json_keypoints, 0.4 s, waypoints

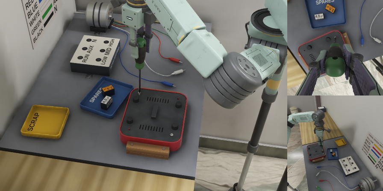R 596 -16 226, 0 0 -100, -63 -78 0, 31. Base. Camera 659 885 886, -6 -73 -68, -100 8 0
{"arm": {"points": [596.4, -16.2, 346.4, 612.1, 3.4, 226.3, 580.4, -36.2, 226.4]}, "base": [0.0, 0.0, 0.000]}

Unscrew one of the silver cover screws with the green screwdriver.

{"arm": {"points": [598.0, -16.2, 346.4, 608.0, -16.2, 226.4, 587.8, -16.5, 226.4]}, "base": [0.0, 0.2, 0.000]}
